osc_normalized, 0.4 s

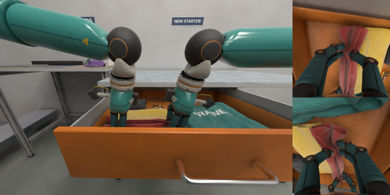R 446 -77 47, 17 18 -97, -99 3 -17, 3, tips 0 -23 144, 12 -2 144, -12 -2 145. L 446 84 50, 17 16 -97, 99 -1 17, 2, tips 0 19 144, 12 0 145, -12 1 145. Base. Head 0 20. Camera 182 0 251, 94 0 -34, 0 -100 0

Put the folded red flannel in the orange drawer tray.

[-0.098, 0.002, -0.063, 0.001, 0.136, 0.011, 1.00, 0.000, 0.000, 0.000, 0.000, 0.000, 0.000, 0.000, 0.000, 0.000, -0.098, 0.001, -0.063, -0.001, 0.118, 0.011, 1.00, 0.000, 0.000, 0.000, 0.000, 0.000, 0.000, 0.000, 0.000, 0.000, 0.000, 0.000, 0.000, 0.000, 0.000]
